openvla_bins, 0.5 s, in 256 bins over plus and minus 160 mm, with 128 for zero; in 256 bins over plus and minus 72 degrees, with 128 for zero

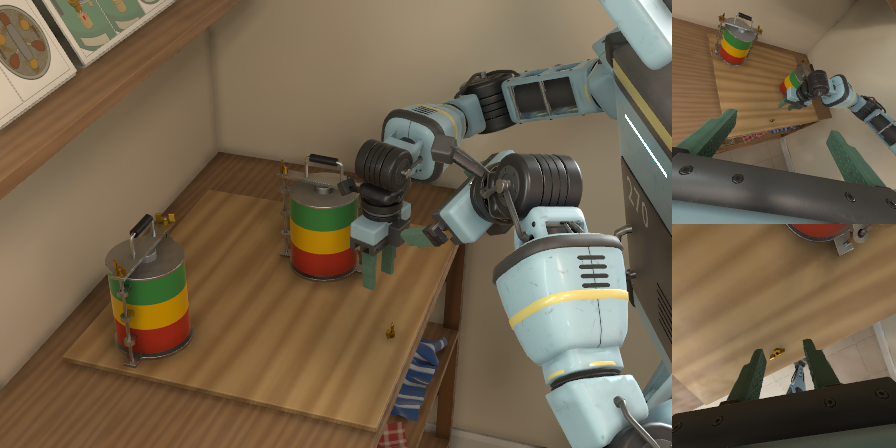R 71 84 1700, -2 85 53, 58 -43 70, 46. L 133 -23 1247, -37 8 93, 68 -65 33, 110. Base. Camera 1074, 0 -85 -53

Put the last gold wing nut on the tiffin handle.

160 179 116 128 101 111 106 128 128 128 128 128 128 255 128 128 128
